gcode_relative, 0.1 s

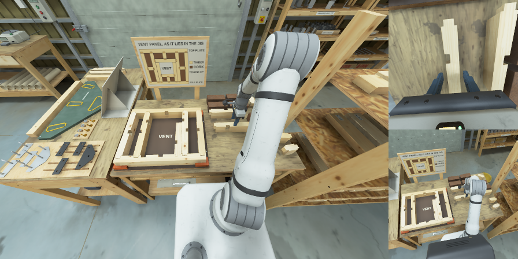R 545 -130 97, 0 0 -100, 100 0 0, 48. Base. Head -2 52. Camera 0 147 718, 61 -2 -79, -4 -100 0

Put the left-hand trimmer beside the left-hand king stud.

G4 P0
